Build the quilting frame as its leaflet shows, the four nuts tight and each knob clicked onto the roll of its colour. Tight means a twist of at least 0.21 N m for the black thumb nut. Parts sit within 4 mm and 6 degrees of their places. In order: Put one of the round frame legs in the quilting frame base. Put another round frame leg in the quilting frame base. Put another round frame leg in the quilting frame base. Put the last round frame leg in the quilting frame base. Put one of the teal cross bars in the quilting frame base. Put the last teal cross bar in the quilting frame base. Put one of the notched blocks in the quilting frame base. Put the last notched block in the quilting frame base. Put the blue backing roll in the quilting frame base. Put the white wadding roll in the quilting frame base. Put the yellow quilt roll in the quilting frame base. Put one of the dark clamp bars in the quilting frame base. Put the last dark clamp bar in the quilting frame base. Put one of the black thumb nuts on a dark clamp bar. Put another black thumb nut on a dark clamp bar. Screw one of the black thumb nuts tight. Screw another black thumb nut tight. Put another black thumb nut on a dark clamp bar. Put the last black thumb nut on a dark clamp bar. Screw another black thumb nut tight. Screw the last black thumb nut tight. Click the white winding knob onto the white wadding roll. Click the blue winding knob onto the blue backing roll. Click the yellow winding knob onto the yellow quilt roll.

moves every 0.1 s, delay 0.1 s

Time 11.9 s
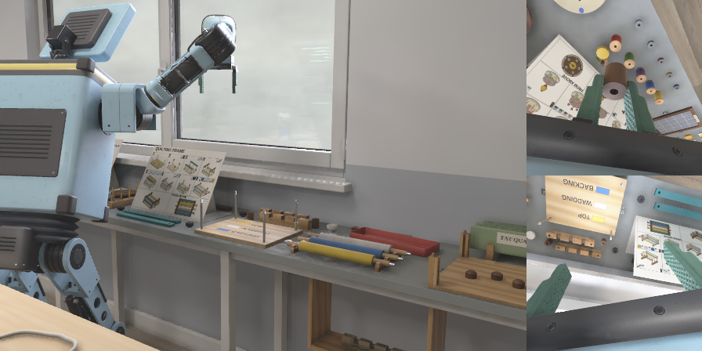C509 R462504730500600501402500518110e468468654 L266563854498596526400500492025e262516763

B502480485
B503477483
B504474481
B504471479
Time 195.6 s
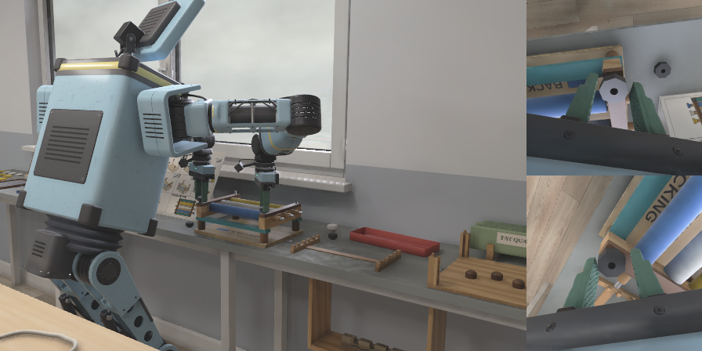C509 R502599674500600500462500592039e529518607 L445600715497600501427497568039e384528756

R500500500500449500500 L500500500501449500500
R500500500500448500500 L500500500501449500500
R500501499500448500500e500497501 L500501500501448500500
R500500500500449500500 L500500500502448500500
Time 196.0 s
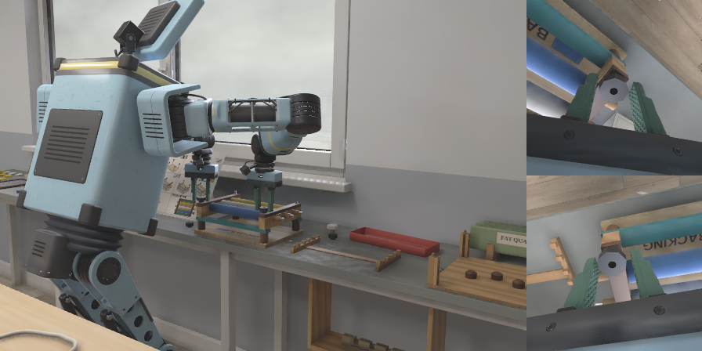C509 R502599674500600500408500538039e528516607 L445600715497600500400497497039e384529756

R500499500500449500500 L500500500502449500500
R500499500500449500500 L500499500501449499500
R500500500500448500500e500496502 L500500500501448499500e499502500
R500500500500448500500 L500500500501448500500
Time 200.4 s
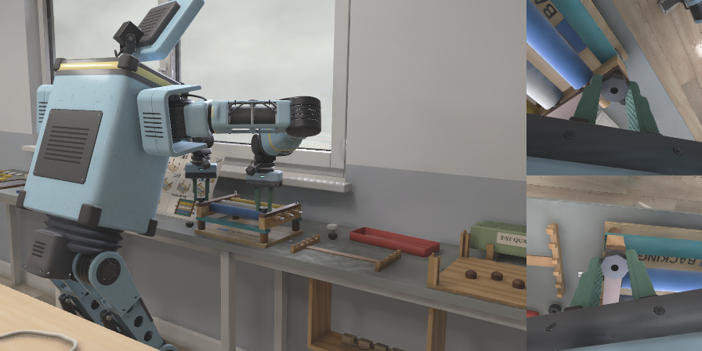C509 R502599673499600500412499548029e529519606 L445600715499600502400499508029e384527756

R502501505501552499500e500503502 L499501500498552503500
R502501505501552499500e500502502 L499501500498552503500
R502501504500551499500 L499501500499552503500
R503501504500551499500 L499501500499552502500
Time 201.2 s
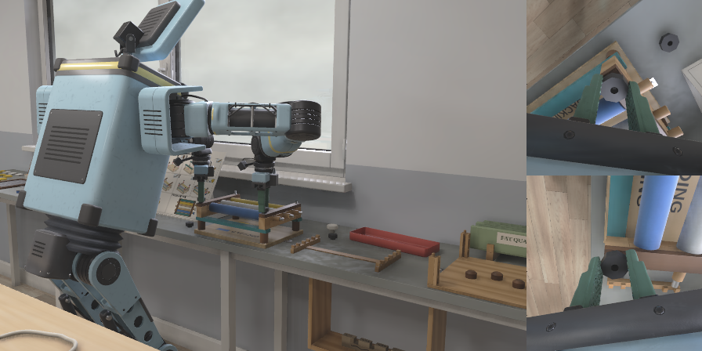C509 R502599674499600501548500588029e529521605 L445600715499600501508499600029e385525756

R502501501499528499500 L499501500499528502500
hold
hold
R500500500500500500500
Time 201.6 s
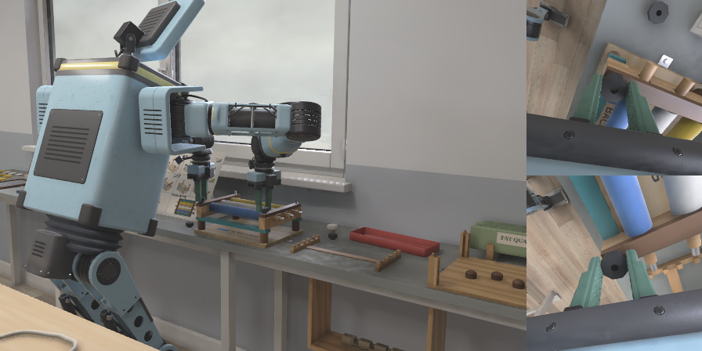C509 R502599674499600501575500566029e529522605 L445600715498600501542499591029e385525756

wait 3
L499501500499500501500
R500500500500500500510 L499501500499500501510
hold
hold
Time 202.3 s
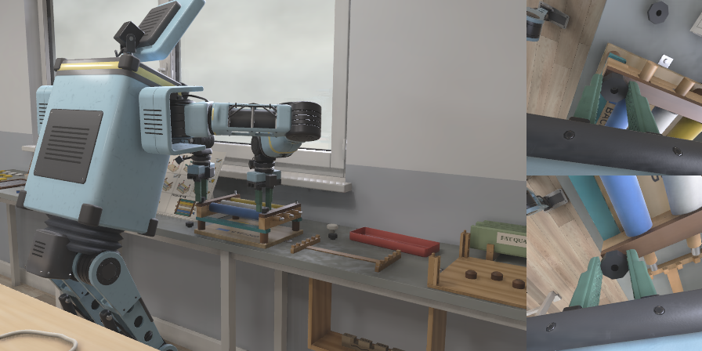C509 R502599674499600501575500566039e528522605 L445600715498600501542500591039e385525756

hold
R501500500499490499500 L501500500500490500500
R501501501499469499500 L501500500501470500500
R501501501500454500500 L500500500501454500500
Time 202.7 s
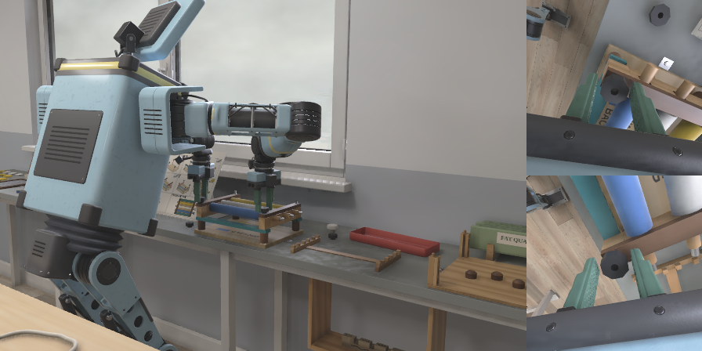C509 R502599674500600500566500575039e529522605 L445600715497600501530500595039e385525756

R501500500500450500500e500496501 L500500500501449500500
R500500500500449500500 L500500500501449500500
R500500501500448500500 L500500500501449500500
R500501500500449500500e500497501 L500500500502449500500
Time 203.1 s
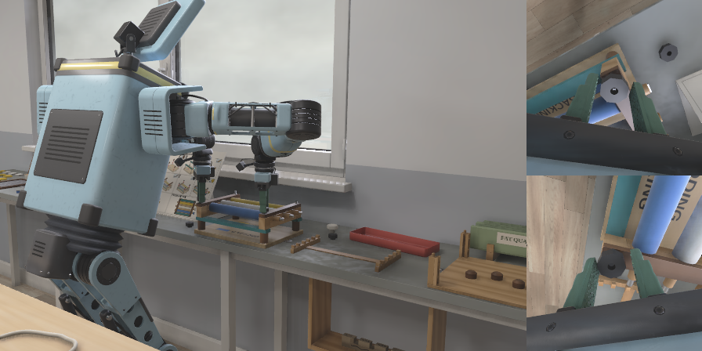C509 R502599675500600501495499600039e529521606 L445600715497600500456498590039e384527756

R500500499500449500500 L500500500502448500500
R500499500500448500500 L500500500501448499500e499501501
R500500500499448500500 L500500500501449499500
R500500500499449500500e500497502 L500500500502449500500
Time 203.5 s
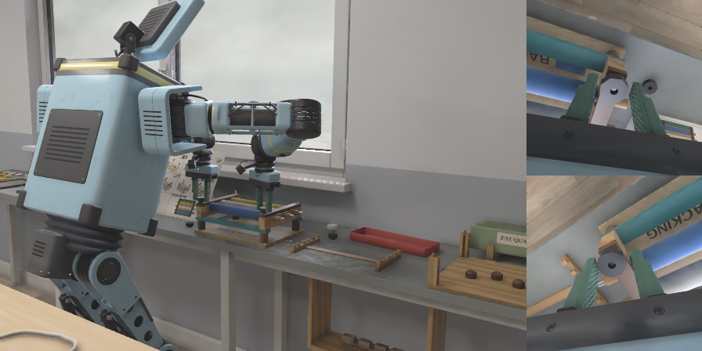C509 R502599675500600501426499567039e529520606 L445600715497600500405497532039e384528756

R500500500500449500500 L500500500501449500500
R500500500500449500500 L500500500501449499500
R500501500500449500500e500497502 L499501500501448500500
R500500500500448500500 L500500500501448500500
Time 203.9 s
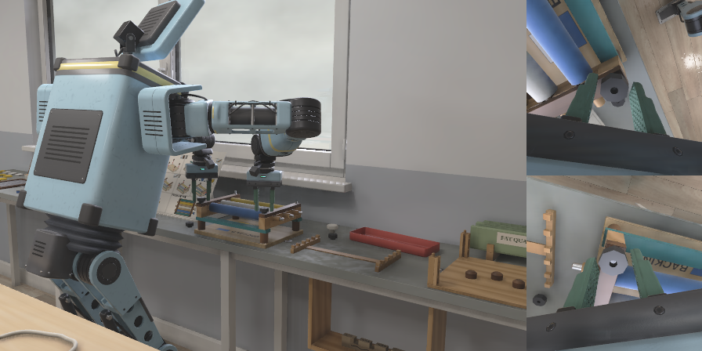C509 R502599674500600500400500496039e529519606 L445600715497600500410498456039e383530756

R500500500500448500500 L500500501502449500500
R500500500500449500500e500497501 L500500500502449500500
R500500500500449500500 L500500500502448500500
R500500500500448500500 L500500500501448500500
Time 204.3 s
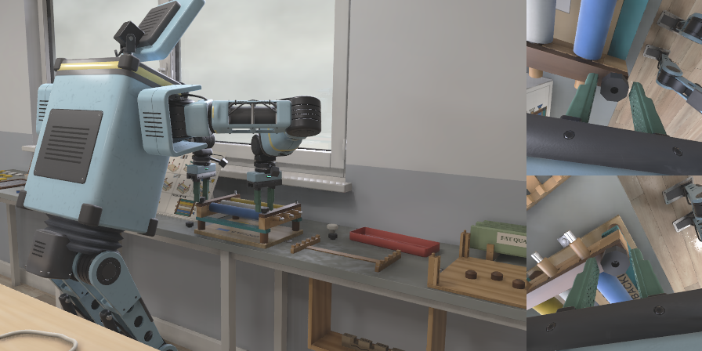C509 R502599675500600501433501426039e529518607 L445600715497600501468499405039e383533756

R500500500500448500500e500497502 L500500500501449499500e499503500
R500500500500449500500 L500500500502449499500
R500500500500449500500 L500500500502449500500
R500500499500449500500e500496501 L500500500501449500500
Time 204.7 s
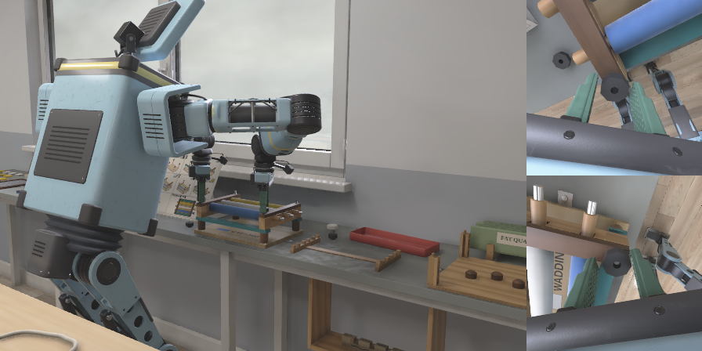C509 R502599675500600501505501400039e529517607 L445600715497600501544502410039e383535756

R500500500500449500500 L500500500501448500500
R500500501500448500500 L500500500501448500500
R500500500500448500500 L500500500502449500500
R500500500500449500500e500497501 L500500500502449500500e499504499
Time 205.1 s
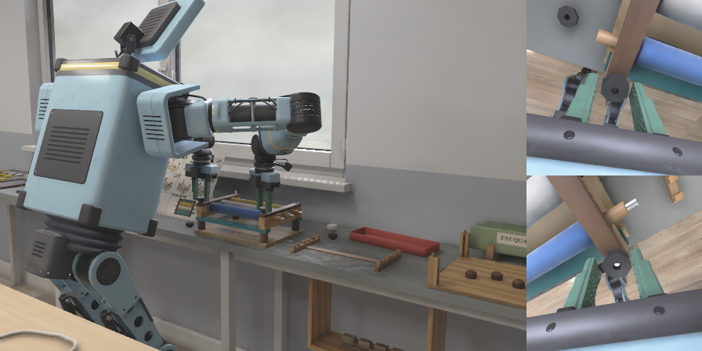C509 R502599675499600501574501433039e529516607 L445600715497600500595503468039e382539756

R500500500500449500500 L500500500501449500500
R500500500500458500500 L500500500501458500500
R500500500500479500500 L500501500501479500500
hold
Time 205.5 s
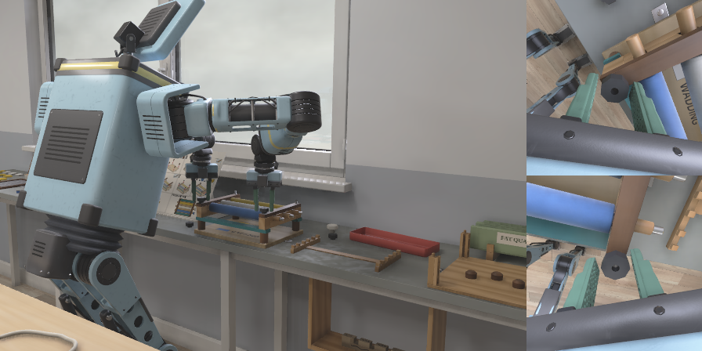C509 R502599675500600500600500493039e528516608 L445600715497600500594503533039e382541755

L500500500500500500500
R500500500500500500461 L500500500500500500461
hold
hold
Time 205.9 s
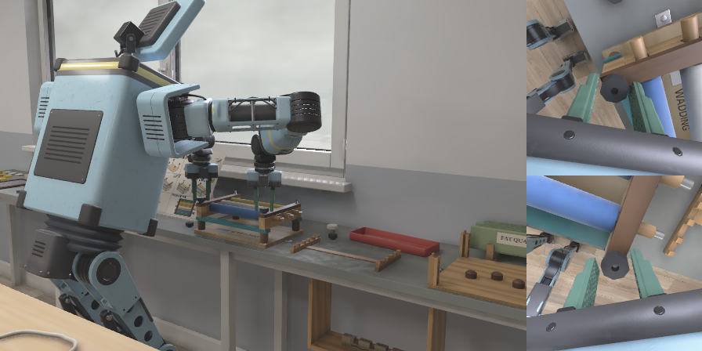C509 R502599675500600500600500494039e528516608 L445600715497600501594503534029e382541755

hold
hold
hold
hold
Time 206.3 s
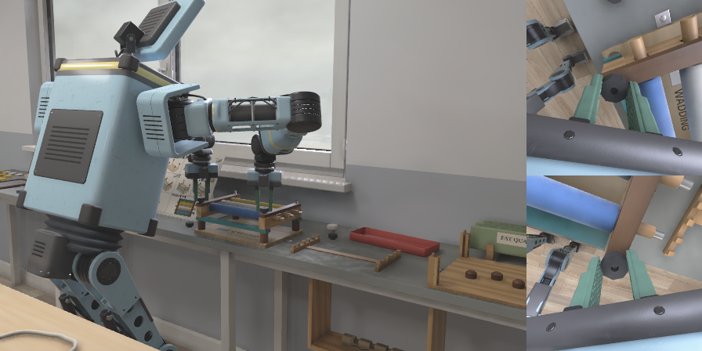C509 R502599675500600500600500494029e528516608 L445600715497600501594502534029e382541755

hold
R500500500500510500500 L500500500499510500500
R500500500500530500500e500499500 L500500500499530500500
R500500500500546500500 L500500500499546500500
R499500500500551500500 L499500500498551501500
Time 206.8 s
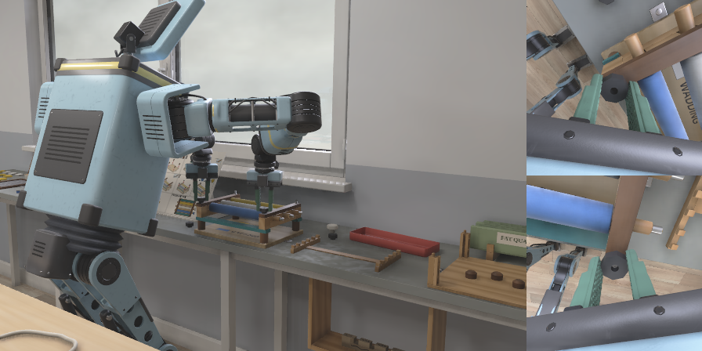C509 R503599675500600500593500464029e528516607 L445600715497600501600502505029e382539755

R499500500500551500500e500501500 L499500500498551501500
R498500500500551500500 L499500500498551501500
R498500501500552500500 L499500500498552502500
R498500501500552500500e500502501 L499500500498552502500
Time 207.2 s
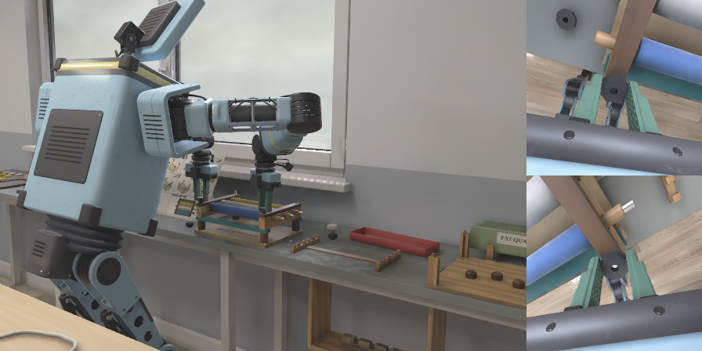C509 R503599674500600500541500409029e529517606 L445600715498600501574502433029e382536756

R497500502500551500500 L499500500498551502500
R497500502500551500500 L499500500498551502500e503491500
R497500503500551500500 L499500500498552501500
R497500503500551500500e500501503 L499500500498552501500
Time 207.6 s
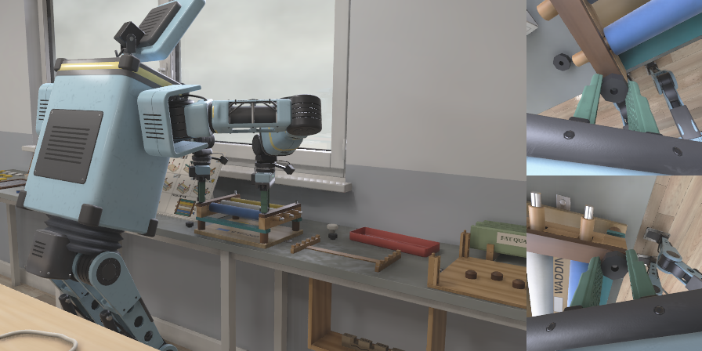C509 R503599674500600500473500404029e529518606 L445600715498600501515501401029e383534756

R497500504500552500500 L499500500498551501500
R498501504500551500500 L499500500498551501500
R498501505501551500500e500501503 L499501500497552502500
R499501505501552500500e500500503 L499501500497552502500
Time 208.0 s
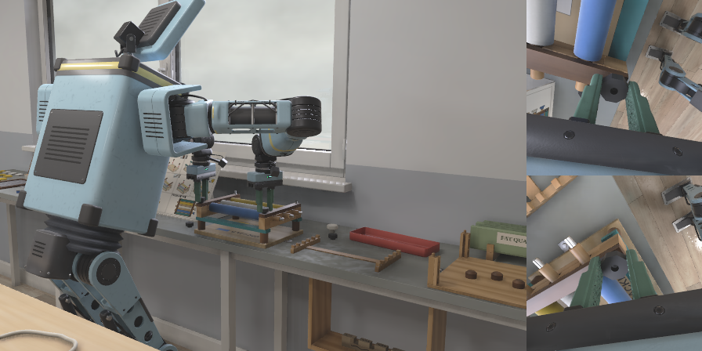C509 R503599673500600500409499459029e529519606 L445600715499600502433501426029e383531756

R499501506501551499500e500502503 L499501500497551502500
R500501506501551499500e500503502 L499501500497551502500
R500501506501551499500e500503503 L499501500498551503500
R501501506501552499500e500504503 L499501500498552503500
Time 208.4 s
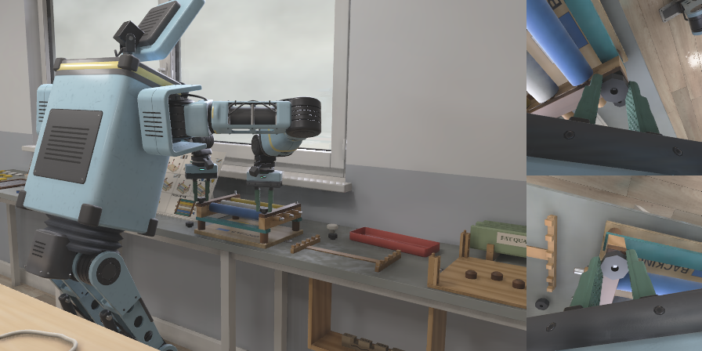C509 R502599673499600500407499536029e528520605 L445600715499600502400499495029e384529756

R501501506501552499500e500503503 L499501500498552503500
R502501505500551499500e500501503 L499501500498551503500
R502501505500551499500e500503503 L499501500498551503500
R502501505500552499500e500503503 L499501500498552502500
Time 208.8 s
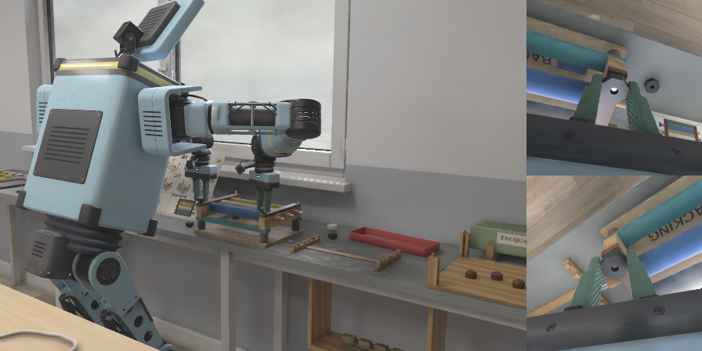C509 R502600673499600500459499591029e528521605 L445600715499600501426499567029e384527756

R503501504500552499500e500502502 L499501500499552502500
R503501503500551499500e500501502 L499501500499552502500
R503501503499551499500 L500501500499552502500
R503501502499552499500 L499501500499551502500
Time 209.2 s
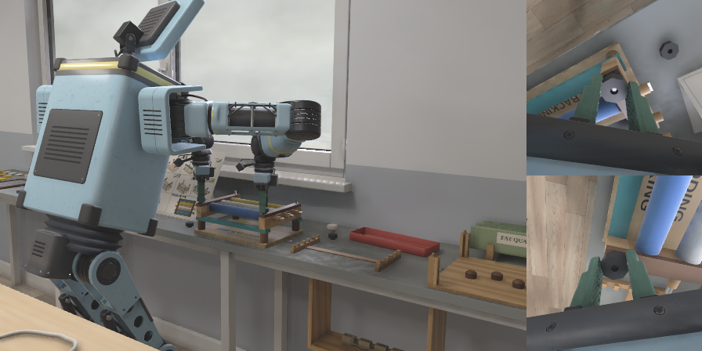C509 R502600674499600501536500593029e529522605 L445600715499600501496499600029e384526756

R502501502499542499500 L499501500499541502500
R502501501499521499500 L499501500499521502500
L500501500499506502500
hold
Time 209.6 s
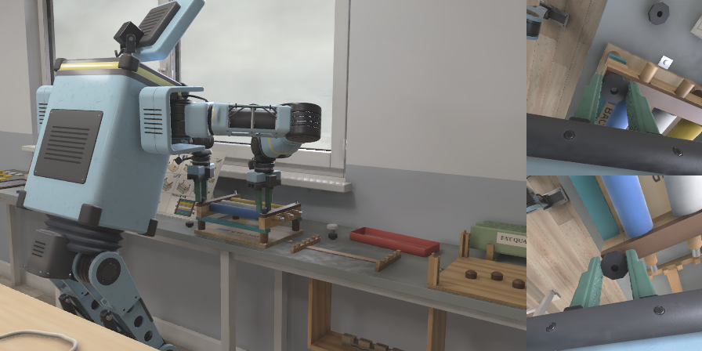C509 R502600674499600501575500566029e529523605 L445600715498600501542499591029e385525756

hold
R502501501500500499510 L500501500499500501510
hold
hold
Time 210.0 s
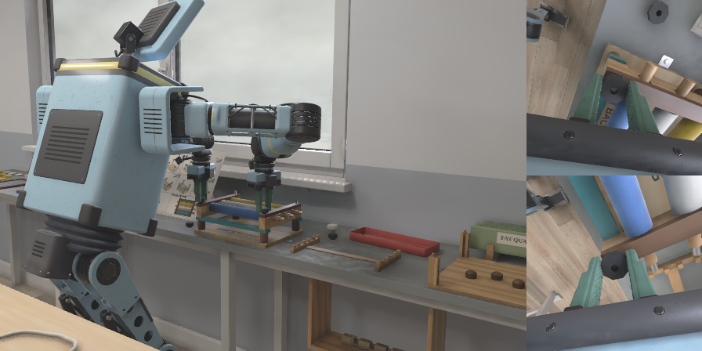C509 R502600674500600501576500565038e528523605 L445600715498600501543500590038e385525756

L500499500
R500499500500490500500 L500499500500490500500
R500499500500469500500e500495502 L500500500501469500500
R500500500500454500500 L500500500501454500500
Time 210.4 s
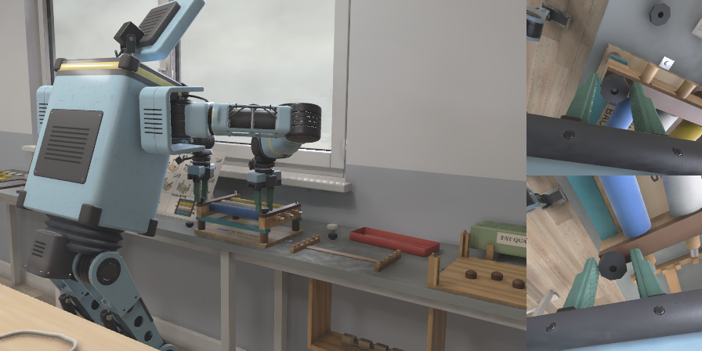C509 R502600675500600501567500575039e529522605 L445600715497600500531500595039e385526756

R500501500500449500500 L500500500501449500500
R500501499499449500500 L500500500501449500500e500501500
R500500500499449500500e500497503 L500500500501449500500
R500499500500449500500 L500500500502449500500
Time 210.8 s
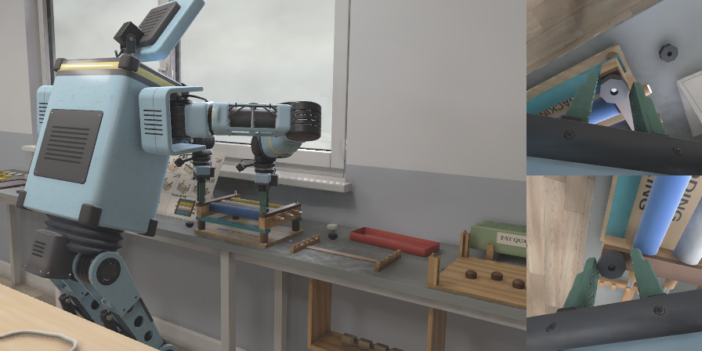C509 R502600674500600500506500600039e529522606 L445600715497600500465499594039e385527756

R500500500500449500500e500497501 L500500501502448500500
R500501500500448500500 L500501500501448499500
R500500500500448500500 L500500500501449499500
R500500500500449500500e500496501 L500500500501449500500
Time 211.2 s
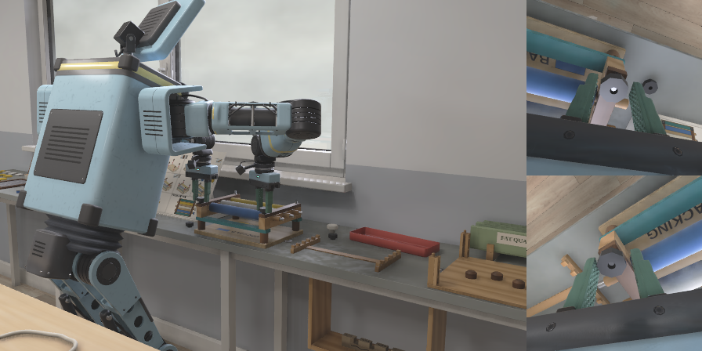C509 R502600675500600501426500568039e529521606 L445600715497600500405497532039e384529756

R500500500500449500500 L500500500501449500500
R500500500500449500500 L500500500502449500500
R500500500499449500500e500498503 L500500500502448500500
R500500500500448500500 L500500500501448500500
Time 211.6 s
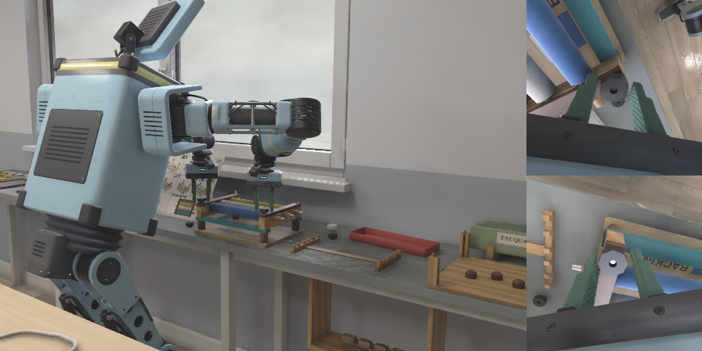C509 R502600674500600501400500496039e529519606 L445600715497600501410497456039e384531756

R500500500500448500500e500496501 L500500500501449499500e499502500
R500500500500449500500 L500500500502449499500
R500500500500449500500 L500500500502449500500
R500501499500448500500e500497501 L500501500501448500500
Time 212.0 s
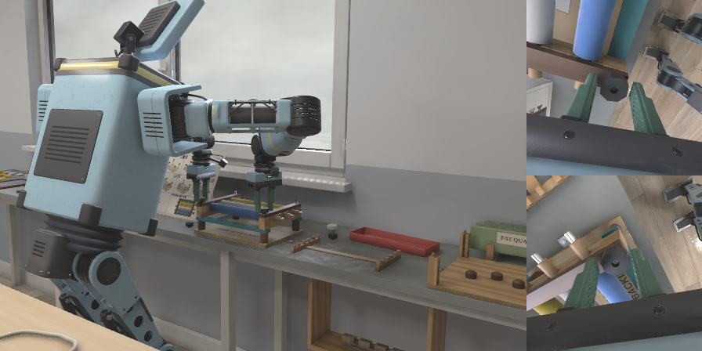C509 R502600675500600501432500427039e529518607 L445600715497600501467500405039e383532756

R500500500500448500500 L500500500501448500500
R500499501500449500500 L500500500501449500500
R500500500500449500500 L500500500502449500500
R500500500500449500500e500496502 L500501500502449500500e499504499
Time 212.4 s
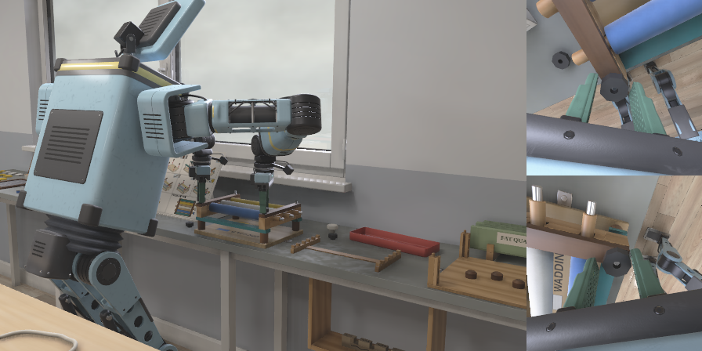C509 R502600675500600501504501400039e529518607 L445600715497600500544502410039e383536756

R500500500500448500500 L500500500501448499500
R500500500500448500500 L500499500501448499500
R500501500500449500500e500497501 L500500500501449500500
R501500500500449500500 L500500500502449500500
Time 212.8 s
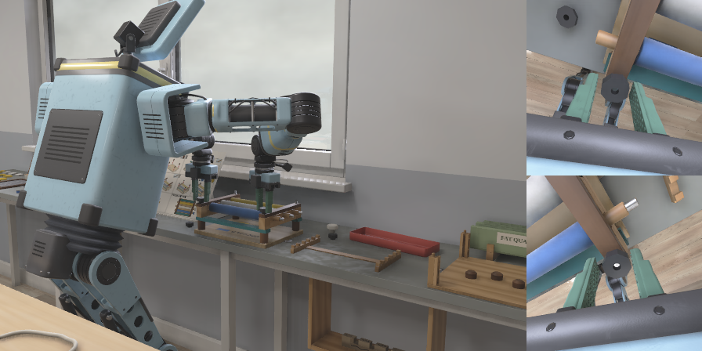C509 R502600675499600500567501426039e528517607 L445600715498600500591502459039e382538756

R500499500500449500500 L500500500502449500500
R500500500500459500500 L500501500501459500500
R500500500500479500500 L501500500500479500500
R500500500500494500500
